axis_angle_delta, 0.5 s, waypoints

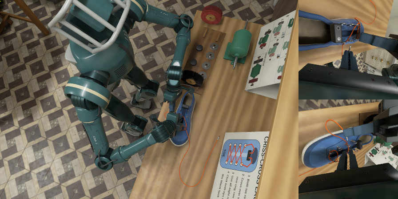R 417 -132 129, 22 61 -76, -6 79 61, 8. L 367 -98 105, 11 -60 -79, -22 -79 57, 3. Base. Camera 471 -415 1252, -19 28 -94, 94 32 -10

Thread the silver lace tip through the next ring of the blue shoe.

right position: 1.3 -4.2 -0.7; rotation: -0.64 0.72 0.25 16.4; gripper: 1.4
left position: 0.0 0.0 0.0; gripper: 0.0
base: 0.0 0.0 0.0
